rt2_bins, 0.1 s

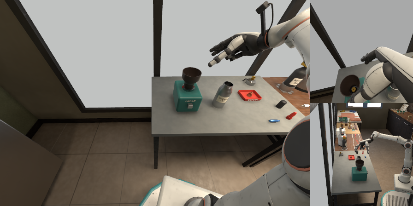R 664 80 362, 4 70 -71, 99 -9 -4, 136, tips 22 -16 175, 34 148 177, 9 149 178, -14 57 94, -31 55 84. Base. Camera 18 181 633, 66 21 -72, 30 -95 0

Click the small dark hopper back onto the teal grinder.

1 128 128 128 128 128 128 0 128 128 128 128 128 128 128 128 128 128 128 128 128 128 128 128 128 128
